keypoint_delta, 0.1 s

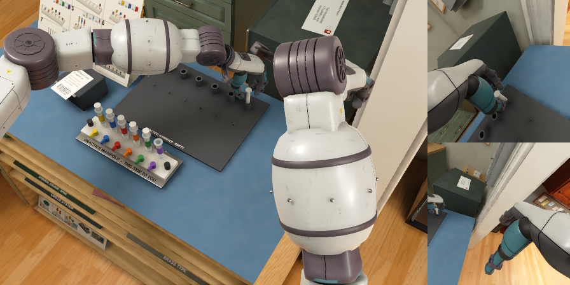R 201 697 545, 0 100 0, 76 0 65, 119, tips 21 -14 152, 30 130 154, 6 130 155. L 88 1099 958, 0 100 0, -88 0 -47, 29, tips 22 -34 153, 34 -83 154, 9 -83 154. Base. Camera 1189, -1 82 57, 100 2 0

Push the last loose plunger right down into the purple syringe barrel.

R500500500t500500500i500500500m500500500 L500500500508500504493500496t500495500i500504500m500504500 B500500500
